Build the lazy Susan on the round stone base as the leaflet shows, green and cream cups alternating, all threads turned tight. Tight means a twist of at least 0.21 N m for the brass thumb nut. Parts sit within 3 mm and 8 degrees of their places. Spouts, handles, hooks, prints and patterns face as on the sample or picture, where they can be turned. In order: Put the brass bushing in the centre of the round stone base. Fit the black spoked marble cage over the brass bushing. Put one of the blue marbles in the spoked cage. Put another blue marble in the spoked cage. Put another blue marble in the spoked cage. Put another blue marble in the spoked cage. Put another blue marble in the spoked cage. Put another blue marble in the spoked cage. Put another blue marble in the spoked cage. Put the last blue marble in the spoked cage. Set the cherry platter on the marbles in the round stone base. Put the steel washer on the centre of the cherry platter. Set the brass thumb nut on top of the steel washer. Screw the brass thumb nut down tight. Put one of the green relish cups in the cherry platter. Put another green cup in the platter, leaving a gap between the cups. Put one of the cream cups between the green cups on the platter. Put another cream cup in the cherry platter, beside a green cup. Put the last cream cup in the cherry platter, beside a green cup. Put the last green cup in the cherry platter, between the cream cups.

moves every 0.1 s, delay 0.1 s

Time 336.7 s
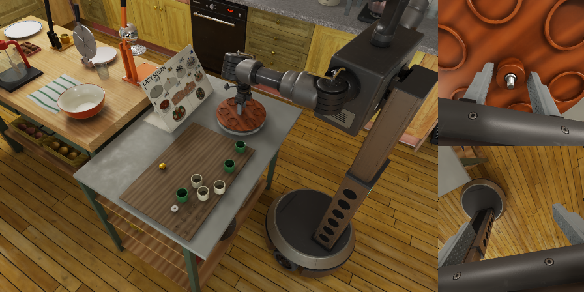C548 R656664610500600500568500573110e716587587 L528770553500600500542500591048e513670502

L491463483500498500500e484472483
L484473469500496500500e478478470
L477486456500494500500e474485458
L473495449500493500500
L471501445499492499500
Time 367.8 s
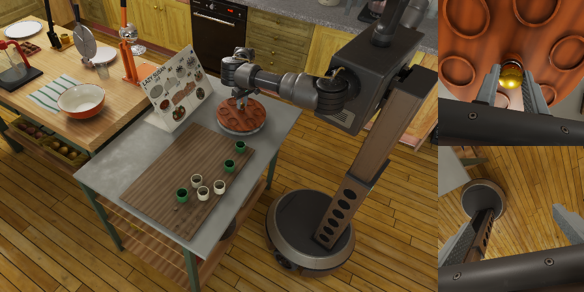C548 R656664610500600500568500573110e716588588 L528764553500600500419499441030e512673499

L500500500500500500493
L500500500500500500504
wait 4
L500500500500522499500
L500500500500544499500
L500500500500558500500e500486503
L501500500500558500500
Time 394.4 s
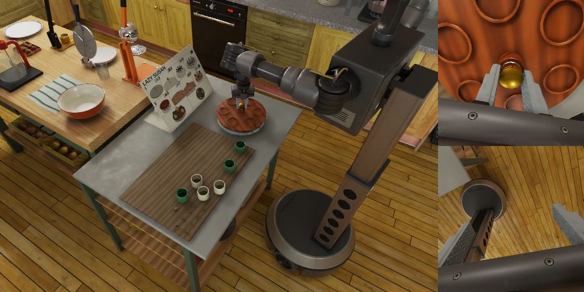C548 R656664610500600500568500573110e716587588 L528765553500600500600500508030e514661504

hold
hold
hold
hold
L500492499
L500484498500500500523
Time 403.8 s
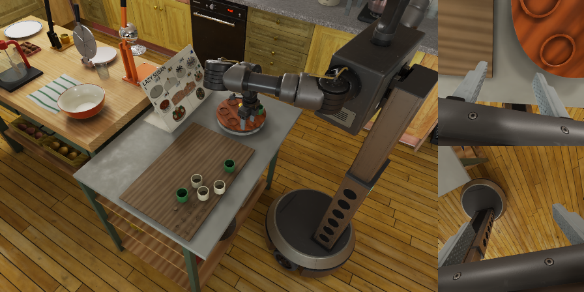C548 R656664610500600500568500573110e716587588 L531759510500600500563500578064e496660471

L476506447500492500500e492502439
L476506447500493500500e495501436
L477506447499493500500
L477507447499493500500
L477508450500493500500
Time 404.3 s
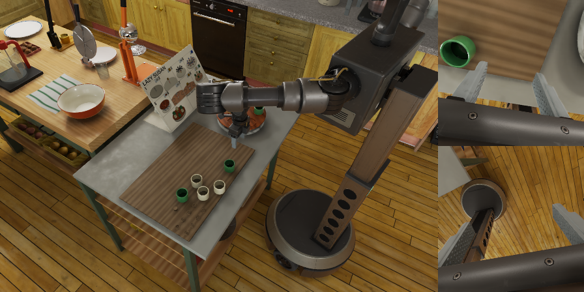C548 R656664610500600500568500573110e716587588 L519762485500600500552499585064e492660440

L480513457500495500500
L485517467500497500500e510513460
L491518481e507515479
L496516492
L499510499
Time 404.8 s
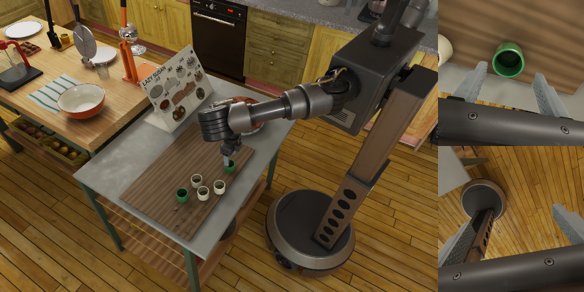C548 R656664610500600500568500573110e716587588 L510768466501600500546499589064e496665417

hold
hold
hold
L500506500
L500512501
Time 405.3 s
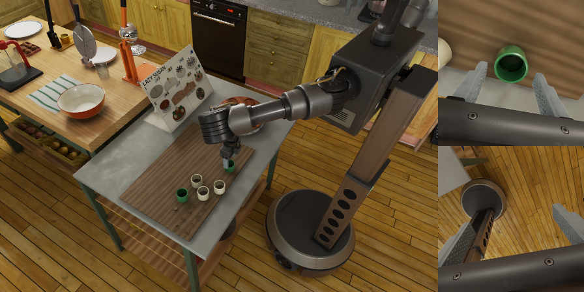C548 R656664610500600500568500573110e716587588 L510771466500600500546500589064e496666417

L500519501
L500521501
L500518500
L500512500
L500506500
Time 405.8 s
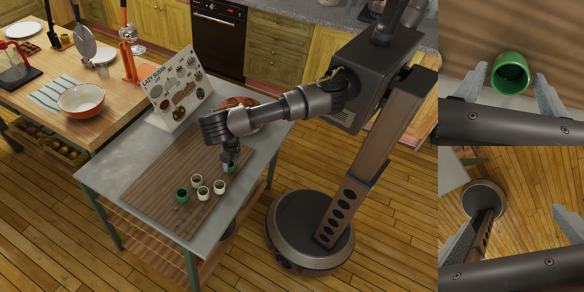C548 R656664610500600500568500573110e716587588 L510779466501600500546500589064e496671420

hold
hold
L500500500500500500482
hold
hold
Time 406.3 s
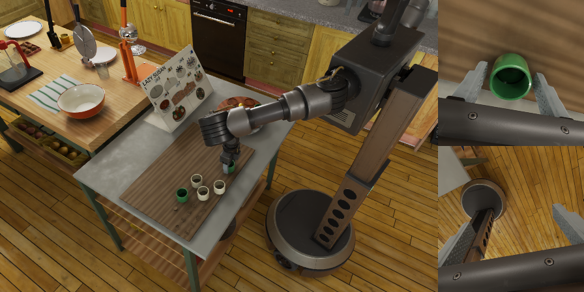C548 R656664610500600500568500573110e716587588 L510781466500600500546500589059e496672420

hold
hold
L501500500500500500496
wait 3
L500491500
L500482502
L498472512
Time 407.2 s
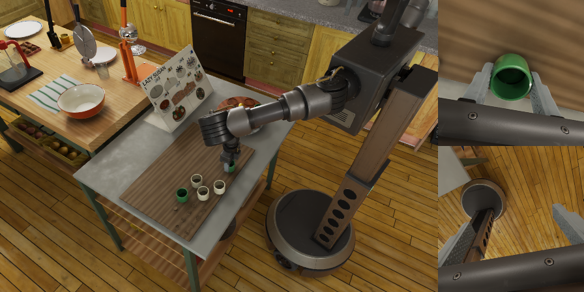C548 R656664610500600500568500573110e716587588 L510779466500600500546500589049e496672420

L496469526e493482521
L494474542
L493482554
L492490561
L492493563
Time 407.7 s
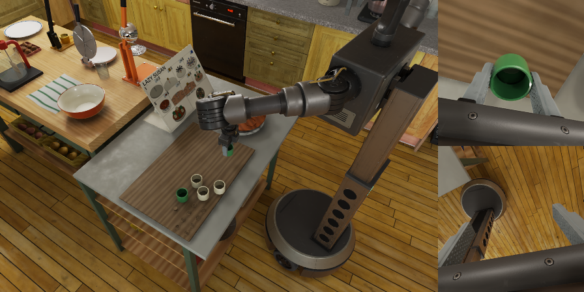C548 R656664610500600500568500573110e716587588 L508768483500600500546500589049e493665431

L493494561
L495494561
L498494561e507498559
L500495561500500501500e510497557
L503494561e514498558
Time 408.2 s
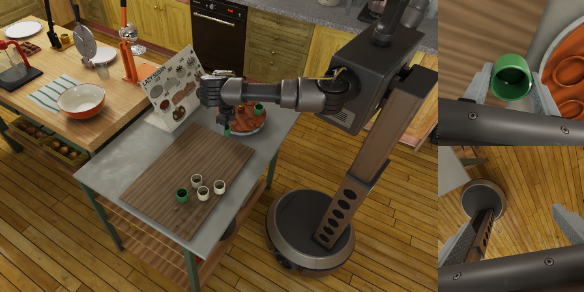C548 R656664610500600500568500573110e716587588 L506765513501600500546500589049e493665459

L505494561e517501554
L508493562e521500554
L510496559e525500555
L512494560
L513495560
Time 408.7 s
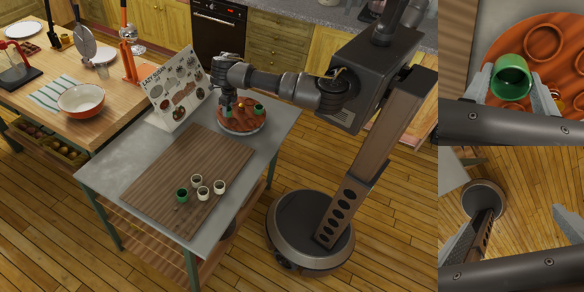C548 R656664610500600500568500573110e716587588 L509762543500600500546500589049e503665487

L514496559
L514497557
L511503548
L508510536
L504515521
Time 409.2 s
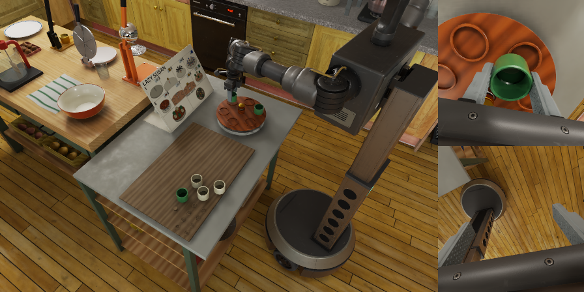C548 R656664610500600500568500573110e716587588 L516762569500600499546500589049e523667512

L501516509
L499510501
hold
hold
hold
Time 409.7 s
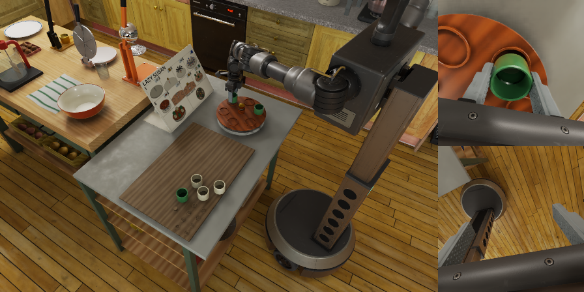C548 R656664610500600500568500573110e716587588 L517767573500600500546500589049e532673519

hold
L499500500
L498502500
L499504500
L500504500
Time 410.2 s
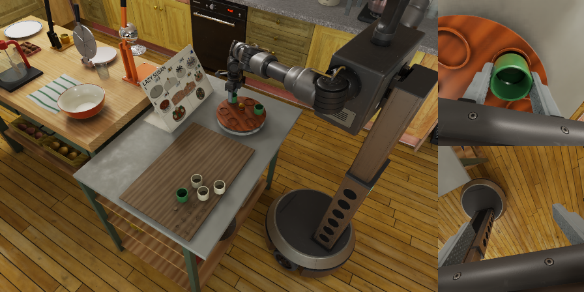C548 R656664610500600500568500573110e716587588 L516768573500600500546500589049e532673519

L500504500
L500504500
L500504500
L500504500
L500504499500500500512
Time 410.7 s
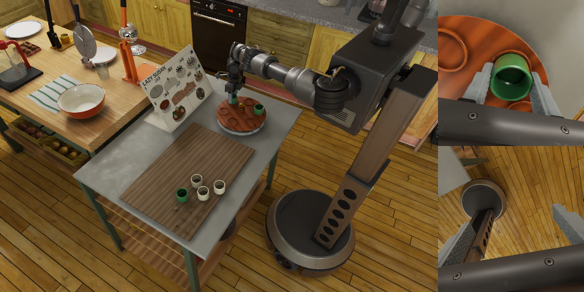C548 R656664610500600500568500573110e716587588 L516770573500600500546500589049e533675519

hold
hold
hold
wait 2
L499491500
L499482499500500500503
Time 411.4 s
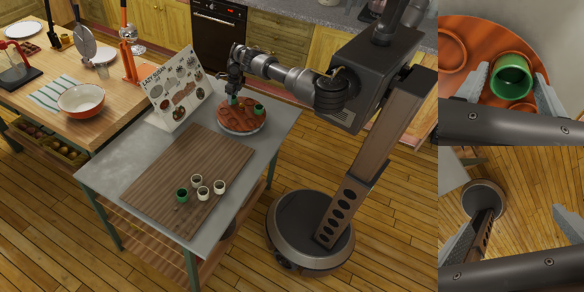C548 R656664610500600500568500573110e716587588 L516771573500600500546500589061e534675520

L499470497
L500465490500499500500
L497469475500498500500
L495479458500497499500
L493491446500496499500
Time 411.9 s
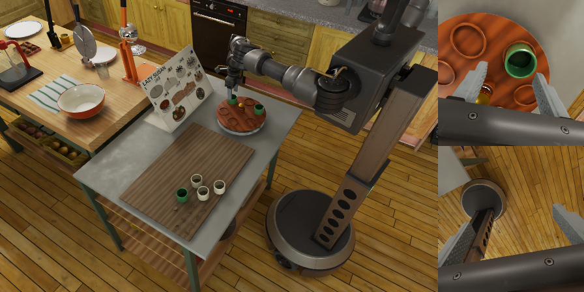C548 R656664610500600500568500573110e716587588 L516757567499600500545500589064e523665513

L492498440500495499500e457492445
L493504439500495500500e463498447
Re500501499 L493504439500495500500e469500446
L494505439499495499500e473504444
L493503440499494499500e478500447
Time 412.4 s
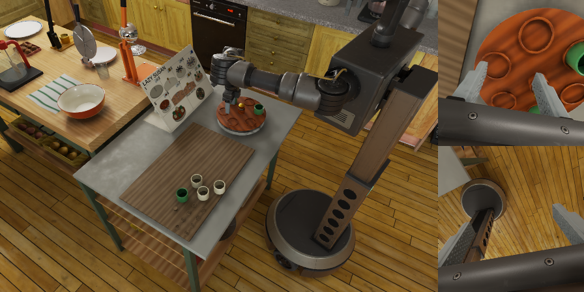C548 R656664610500600500568500573110e716588587 L512757538499600501537500593064e503663487

L494506438499494499500
L493504439500495500500
L493504439500495500500
L493505439500495500500
L493504440499495499500
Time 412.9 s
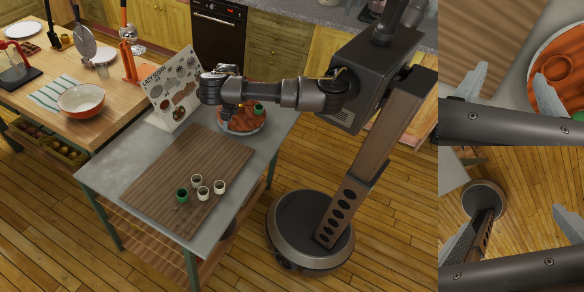C548 R656664610500600500568500573110e716587588 L508759509500600501528500596064e493663459

L493504440499495499500
L493504439499495500500e502499442
L493504440500495500500e506498441
L493504440500495500500e510498440
L493504439500494500500e514498438
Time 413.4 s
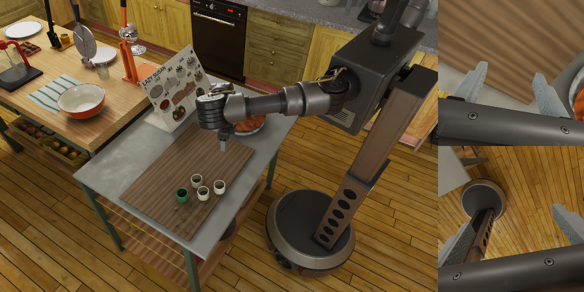C548 R656664610500600500568500573110e716587588 L504761480500600500520500598064e493663430

L493505439500494500500
L493504440500495500500
L493504440500495500500
L493506442500495500500
L494511449500496500500
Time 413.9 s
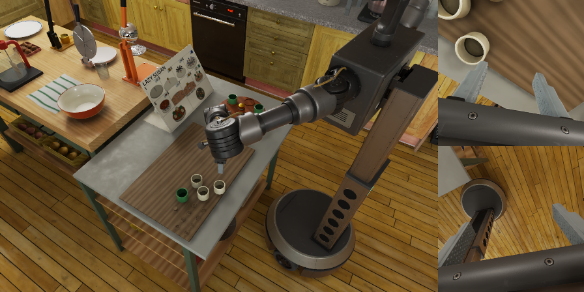C548 R656664610500600500568500573110e716587588 L500763450500600501511499599064e502663401

L495516459499498500500
L497518476499499500500
L498516490
L499510499
hold
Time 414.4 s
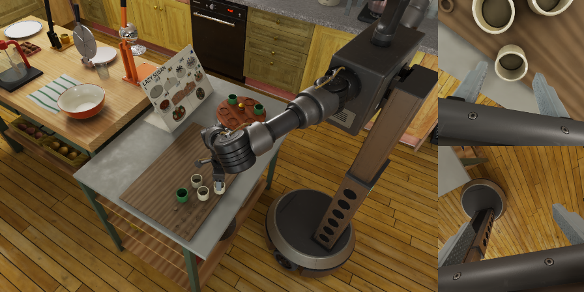C548 R656664610500600500568500573110e716587588 L499770436500600500508500600064e509663389

hold
hold
L500506500
L500513501
L500520501
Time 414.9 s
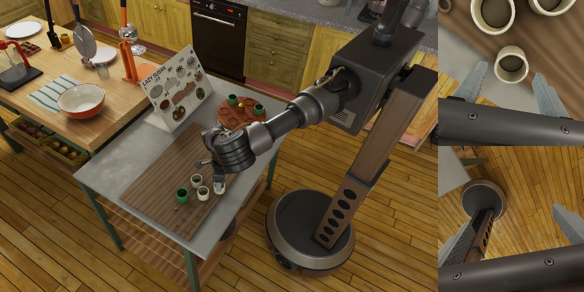C548 R656664610500600500568500573110e716587588 L499772436500600500508500600064e509664389

L500521500
L500518500
L500513500
hold
hold
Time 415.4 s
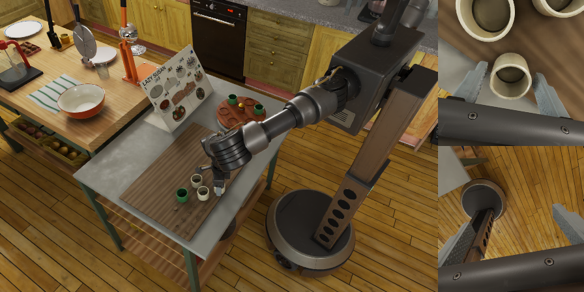C548 R656664610500600500568500573110e716587588 L498780436500600500508500600064e507667393

hold
L500500500500500500482
hold
hold
hold
hold
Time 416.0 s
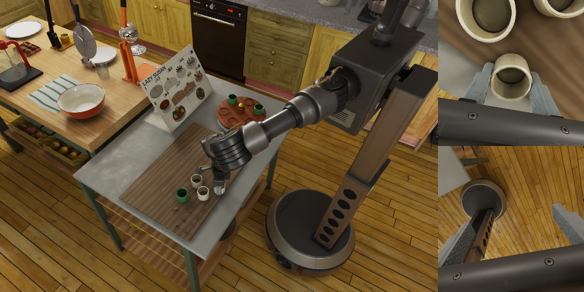C548 R656664610500600500568500573110e716587588 L498781436500600500508500600048e507668393

hold
L501500500500500500497
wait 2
L500492501
L501483502
L504472511
L509468521e496489504
L516472536
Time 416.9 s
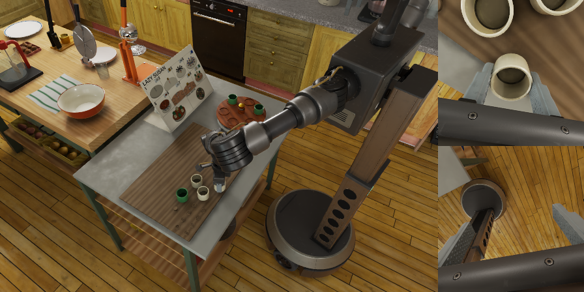C548 R656664610500600500568500573110e716587588 L499775437500600500508500600048e507666391

L521480547
L523487554
L523490555
L524492555e477502559
L525492554e480501562
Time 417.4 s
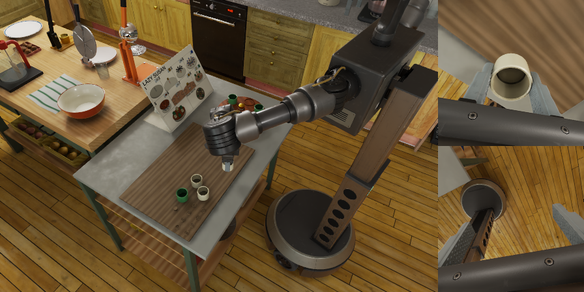C548 R656664610500600500568500573110e716587588 L509765459500600500508500600048e499665408

L524492554e484500565
L523491555e489501566
L521492556e493499566
L520492556e498498566
L519491556e502496564
